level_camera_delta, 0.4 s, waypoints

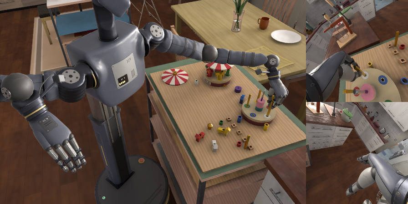R -271 574 440, 0 100 0, 76 0 -65, 96, tips 15 -12 123, 21 106 124, 4 106 125, -13 107 122, -28 104 102. L 561 910 950, -14 99 -9, -47 1 88, 0, tips 15 -37 125, 16 -57 126, 6 -44 68, -10 -41 59, -21 -40 54. Base. Camera 1903, -4 67 74, 100 5 0

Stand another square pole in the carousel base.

R500500501 L499510501498496500501t501493498i501507498m500500501r500500500l500500500 B500500500
